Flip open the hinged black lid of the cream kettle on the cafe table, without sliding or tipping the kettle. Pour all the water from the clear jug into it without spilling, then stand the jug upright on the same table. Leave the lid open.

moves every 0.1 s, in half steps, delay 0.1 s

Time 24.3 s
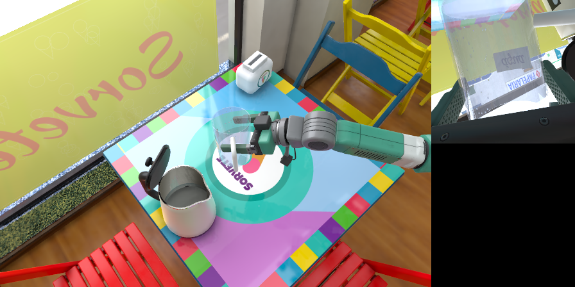C558 R501676364411537527467487407095e639658336

R509604554522512508500
R507610535515512506500
R504600515508510504500
R500578503
R499552498500504500500
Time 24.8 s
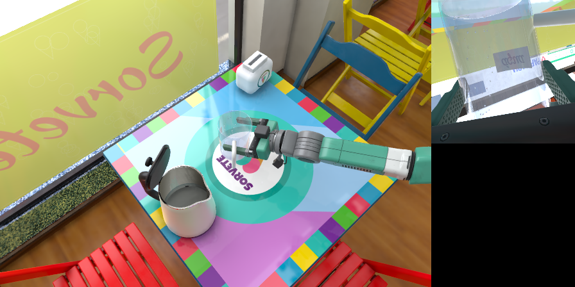C558 R503699377412526540459500409095e630652324

R500534500499502498515
hold
R500508500
hold
hold
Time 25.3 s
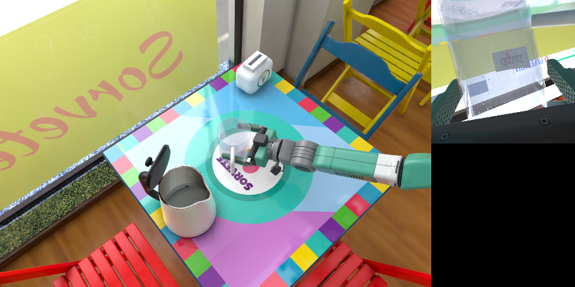C558 R503706377413526541457500410110e623649322

hold
R511496494
R526490488
R552478475
R570466466
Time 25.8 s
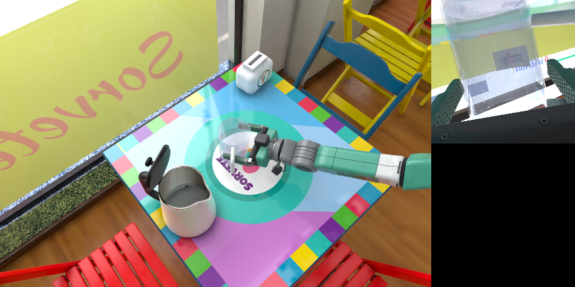C558 R505706376413526541457500410110e625649321

R579450462
R576438464
R565424470
R556418474
R539422482
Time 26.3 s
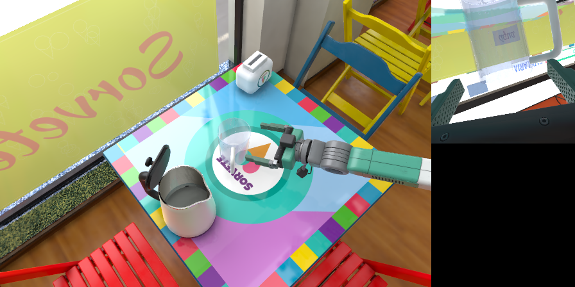C558 R521694368413526541458500409110e646644314

R524438489
R509462495
hold
hold
hold
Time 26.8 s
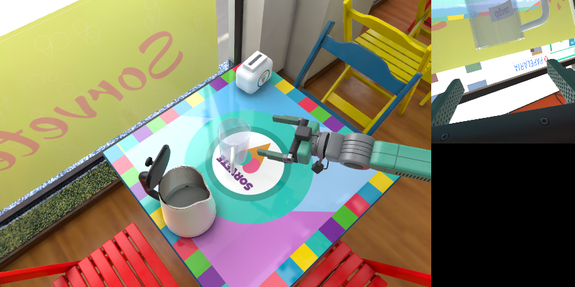C558 R527682365413526541457500410110e656641313

hold
hold
hold
hold
hold
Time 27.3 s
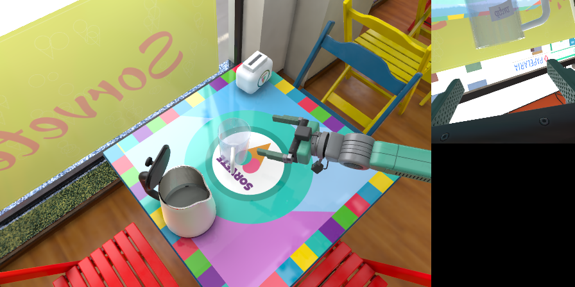C558 R527682366413526541457500410110e656641312

hold
hold
hold
hold
hold
